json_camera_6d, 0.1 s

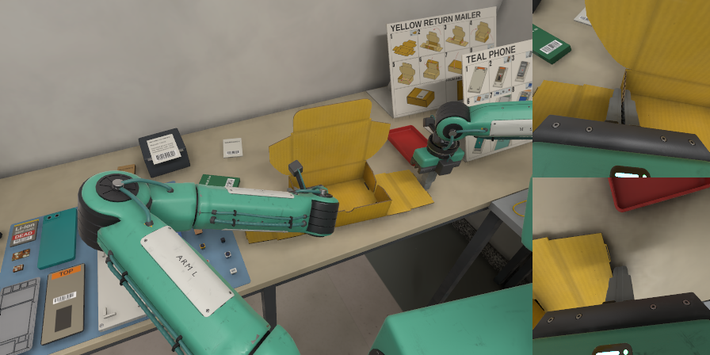R 434 18 922, 4 71 71, 97 -18 13, 0. L 69 37 876, -17 -17 97, 97 -21 14, 2. Base. Camera 687, -3 -71 -70
{"right": {"position": [0.434, 0.018, 0.922], "rotation": [-0.221, -0.683, 0.696, 0.975, -0.181, 0.131], "gripper": 0.000}, "left": {"position": [0.069, 0.037, 0.876], "rotation": [-0.179, -0.963, -0.200, 0.968, -0.208, 0.137], "gripper": 0.002}, "base": [0.000, 0.000, 0.000]}

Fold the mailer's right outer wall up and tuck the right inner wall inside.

{"right": {"position": [0.428, 0.015, 0.917], "rotation": [-0.220, -0.682, 0.697, 0.975, -0.156, 0.155], "gripper": 0.000}, "left": {"position": [0.068, 0.038, 0.878], "rotation": [-0.179, -0.961, -0.211, 0.968, -0.210, 0.135], "gripper": 0.000}, "base": [0.000, 0.000, 0.000]}
